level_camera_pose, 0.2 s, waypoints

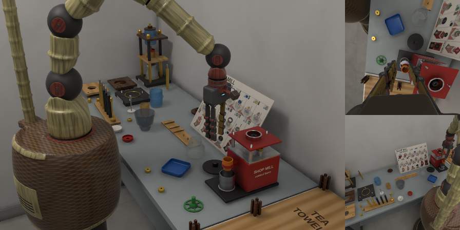R 143 677 1278, 1 100 1, 75 -1 67, 38. Camera 907, -1 43 90, 100 2 0
R536669570501600501575499567038

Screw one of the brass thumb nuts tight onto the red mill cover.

R516684567500600500588500548038
